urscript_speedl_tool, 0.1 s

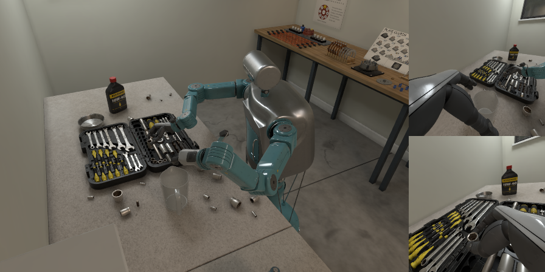R -263 856 1173, -59 62 -52, -66 0 75, 10, tips 15 30 124, 15 64 125, 7 45 63. L -34 664 789, 10 79 61, 99 0 -17, 96, tips 15 12 123, 21 -106 124, 4 -106 125. Base. Camera 1807, 0 57 82, 100 -1 0

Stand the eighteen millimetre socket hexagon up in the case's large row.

speedl(in_tool([-0.016, -0.034, 0.048, 0.00, 0.15, 0.03]), a=5) # right
rq_move(255) # right
set_thumb([0.000, 0.000, 0.000]) # right
set_index([0.000, 0.000, 0.000]) # right
set_middle([0.000, 0.000, 0.000]) # right
speedl(in_tool([0.000, 0.000, 0.000, 0.00, 0.00, 0.00]), a=5) # left
rq_move(0) # left
set_thumb([0.000, 0.000, 0.000]) # left
set_index([0.000, 0.000, 0.000]) # left
set_middle([0.000, 0.000, 0.000]) # left
set_base([0.000, 0.000, 0.00])
